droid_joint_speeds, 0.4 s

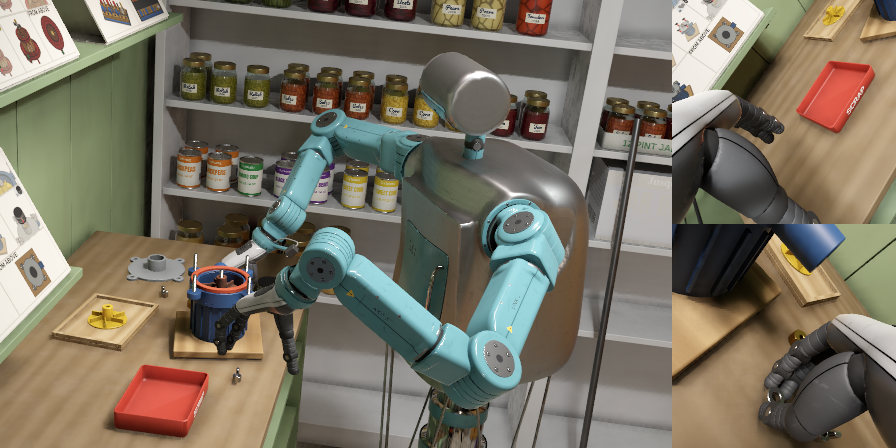R joints 92 76 -122 126 24 -51 85, 414 -339 880, 0 0 -100, 100 -9 0, 11, tips 16 32 124, 24 58 125, 7 58 125. L joints 60 48 -26 95 77 -90 -15, 529 291 1090, 0 0 -100, -71 71 0, 96, tips 15 12 123, 21 -106 124, 4 -106 125. Torso joints 336. Base. Camera 861 1459 1760, -33 -88 -35, -94 31 9

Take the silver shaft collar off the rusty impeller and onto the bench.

[-0.04, -0.01, 0.00, -0.02, -0.04, 0.02, 0.04, 1.00, -0.002, -0.005, 0.003, 0.000, 0.000, 0.000, 0.000, 0.000, 0.000, 0.00, 0.00, 0.00, 0.00, 0.00, 0.00, 0.00, 0.00, 0.000, 0.000, 0.000, 0.000, 0.000, 0.000, 0.000, 0.000, 0.000, 0.000, 0.000, 0.000, 0.000]
